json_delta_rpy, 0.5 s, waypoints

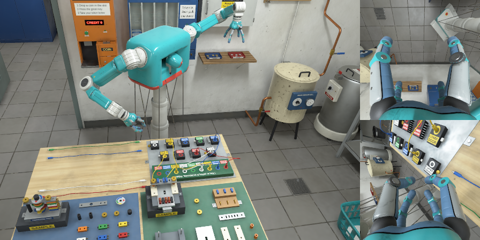R 185 -402 180, 42 55 -72, -75 -23 -62, 31, tips 0 -22 123, 22 0 123, 0 22 124, -22 0 123. L 327 425 533, 0 0 -100, 0 -100 0, 126, tips 0 73 123, 73 0 123, 0 -73 123, -73 0 123. Base. Camera 1132 -1393 1267, -45 66 -60, 81 59 4

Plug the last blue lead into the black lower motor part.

{"right": {"position": {"x": -21.8, "y": -8.9, "z": 0.6}, "rotation": {"roll": 3.8, "pitch": 11.3, "yaw": -15.5}, "grip": 0.25, "thumb": {"thumb_x": 0.0, "thumb_y": -0.1, "thumb_z": 0.0}, "index": {"index_x": -0.3, "index_y": 0.0, "index_z": -0.1}, "middle": {"middle_x": 0.0, "middle_y": -0.1, "middle_z": 0.0}, "ring": {"ring_x": -0.1, "ring_y": 0.0, "ring_z": 0.0}}, "left": {"position": {"x": 0.0, "y": 0.1, "z": 0.0}}}
